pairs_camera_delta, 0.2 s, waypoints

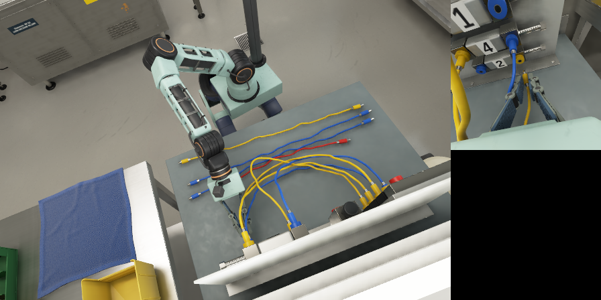R 57 238 849, 37 91 21, -93 37 1, 13. Camera 934, -19 -43 -88

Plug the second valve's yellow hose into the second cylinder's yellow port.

position x=+13 y=-3 z=-1 rotation rx=-0.2 ry=+0.3 rz=-0.2 grip=-13
